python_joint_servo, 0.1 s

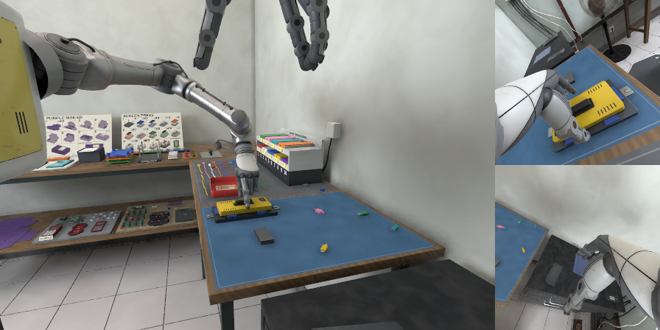R joints 94 53 -54 116 -105 101 -100, 514 -68 408, 0 0 -100, 100 0 0, 104, tips 9 -10 133, 25 112 135, 7 113 135, -11 113 131. L joints 53 84 -78 104 130 -43 -71, 503 395 47, -6 -6 -100, -23 97 -4, 61, tips 10 0 134, 16 -108 135, 6 -47 80, -11 -43 71. Torso joints 746. Base. Camera 491 -381 364, 4 97 -25, 100 -4 -2
right.servo_j([1.642, 0.917, -0.940, 2.029, -1.830, 1.766, -1.748])
right.gripper.move(0.104)
right.move_thumb(0.009, -0.010, 0.133)
right.move_index(0.025, 0.112, 0.135)
right.move_middle(0.007, 0.113, 0.135)
right.move_ring(-0.011, 0.113, 0.131)
left.servo_j([0.918, 1.468, -1.354, 1.809, 2.275, -0.755, -1.246])
left.gripper.move(0.061)
left.move_thumb(0.010, 0.000, 0.134)
left.move_index(0.016, -0.108, 0.135)
left.move_middle(0.006, -0.047, 0.080)
left.move_ring(-0.011, -0.043, 0.071)
torso.move(0.746)
base.move(0.000, 0.000, 0.000)

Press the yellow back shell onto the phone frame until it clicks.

left.servo_j([0.918, 1.468, -1.354, 1.808, 2.276, -0.756, -1.246])
left.move_thumb(0.010, 0.001, 0.133)
left.move_index(0.016, -0.105, 0.135)
